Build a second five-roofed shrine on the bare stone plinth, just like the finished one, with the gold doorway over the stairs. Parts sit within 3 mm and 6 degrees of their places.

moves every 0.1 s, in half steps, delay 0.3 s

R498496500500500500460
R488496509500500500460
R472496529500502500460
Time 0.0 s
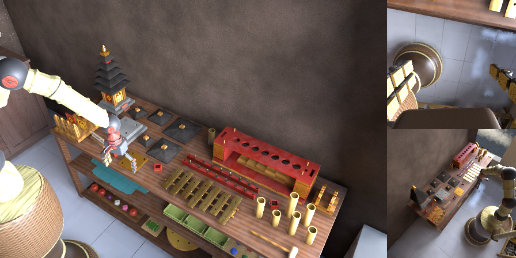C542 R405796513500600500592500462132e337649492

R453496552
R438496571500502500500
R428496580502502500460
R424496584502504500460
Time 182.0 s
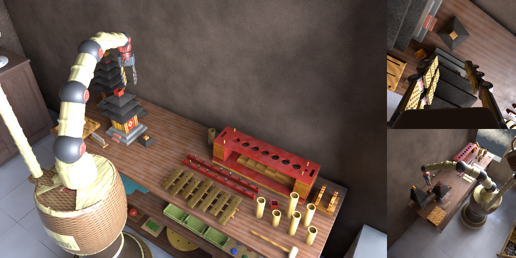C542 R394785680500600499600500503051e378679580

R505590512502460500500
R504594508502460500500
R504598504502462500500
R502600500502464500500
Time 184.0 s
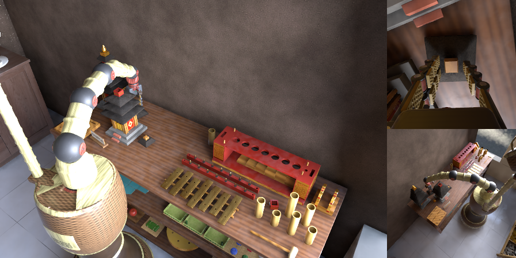C542 R396842687500600500579500561044e381719597

hold
hold
R500496496
hold
R500494496
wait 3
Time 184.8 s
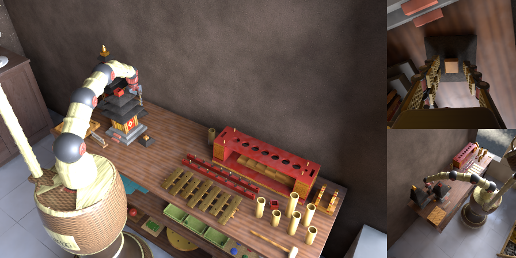C542 R396842687501600499579500561044e381719597

R502496496500500500473
hold
hold
hold
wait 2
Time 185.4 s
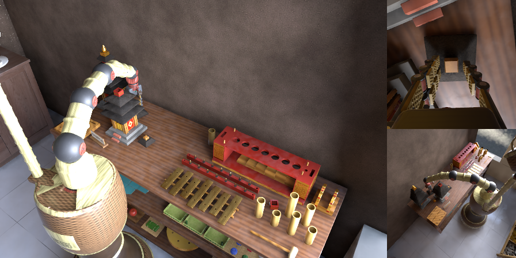C542 R396842687501600499579500561044e381719597

hold
hold
hold
hold
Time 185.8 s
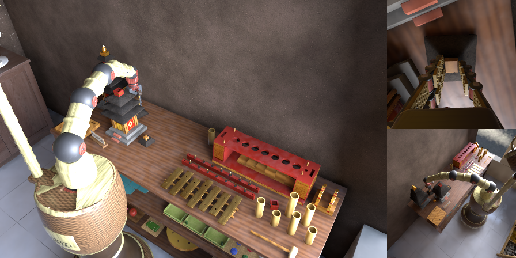C542 R396842687501600499579500561026e381719597

hold
hold
R500486496
R500466496
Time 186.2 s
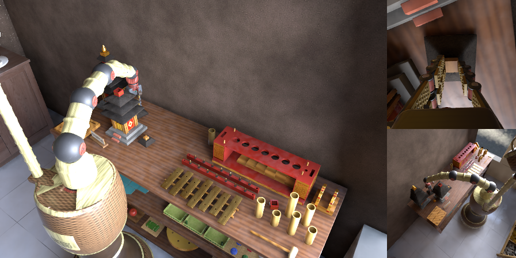C542 R396842687501600499579500561025e381719597

R506438494
R517416487502498500500
R533410472500494502500
R554416457500492502500
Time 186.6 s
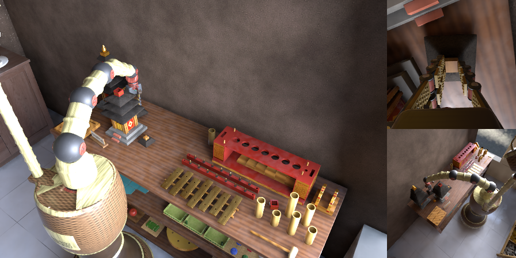C542 R396838687501600499579500561025e381717596

R571422448500492500500
R577428444498492500500
R577430442498492500500
R577432442498490500500
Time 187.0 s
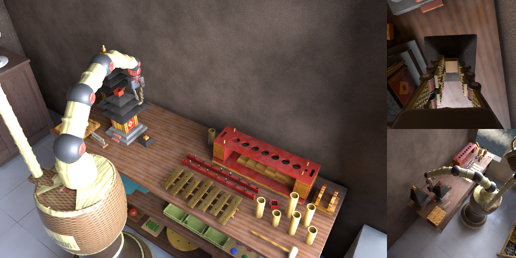C542 R404821681500600501577499564025e384702591

R577430442498490500500
R577430440498490500500
R579430440500490500500
R579432440500490500500
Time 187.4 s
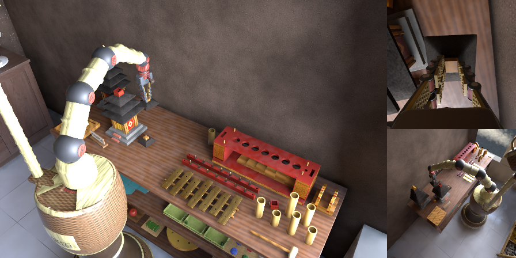C542 R420807669500600500572500569025e391688581

R575430442498490500500
R565428443498490500500
R541424448498490500500
R506422458500492498500
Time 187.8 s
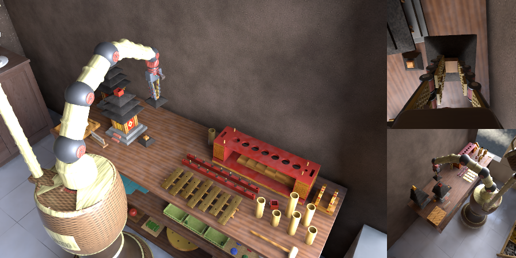C542 R437794657500600501567500574025e398677571

R466422468500492498500
R431426480498492500500
R411428487498492500500
R402430491498494500500
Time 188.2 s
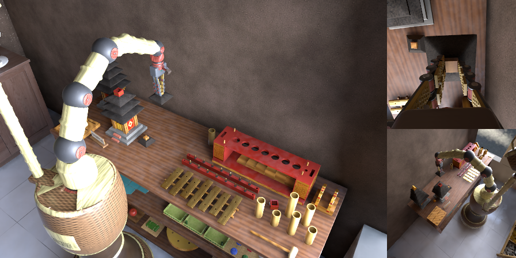C542 R443779648500600501562499578025e399667562

R402430491500496502500
R404432491500498502500
R404432491
R404432489
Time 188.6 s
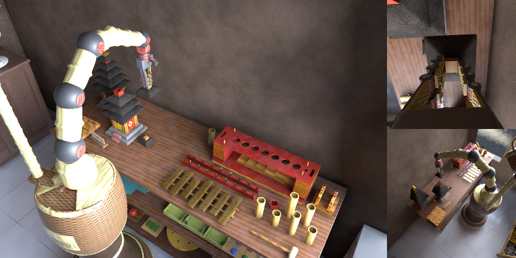C542 R425764645501600500558499581025e389657554

R404430489
R406432491
R412450491
R424480492
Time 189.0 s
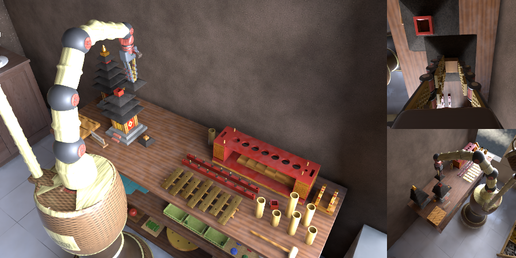C542 R405751643501600500557499582025e379649547

R442520493
R462554496
R480570497
R492560496
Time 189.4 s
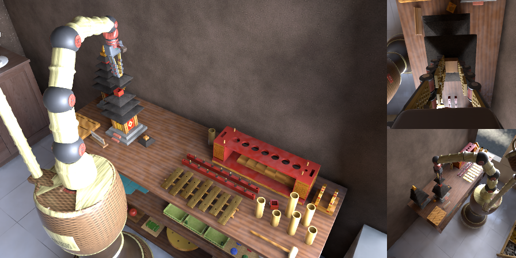C542 R388744642501600500558499582025e372645541

R498536496
R500512494
R500498496
hold
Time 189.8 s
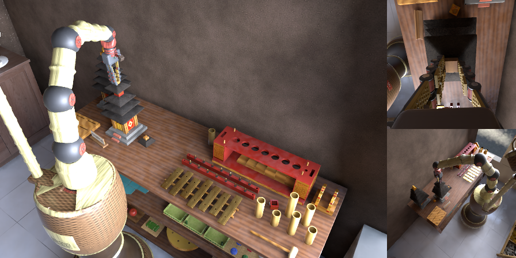C542 R384757642500600500558500582025e370647544

hold
hold
hold
R502498498
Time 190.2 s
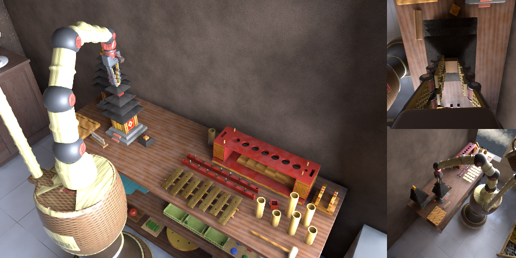C542 R383758641500600500558500582025e370648545

hold
hold
hold
R502498496
R502502494
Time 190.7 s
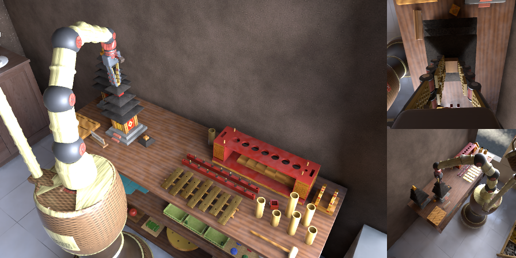C542 R384758642500600500558500582025e370648545

R502504494
R502504496
R502504496
R502506496
R500506496
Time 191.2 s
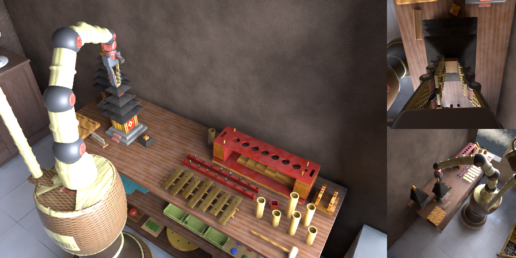C542 R384759641500600500558500582025e371648545

R500506498
R500506498
R502506498
R502502496
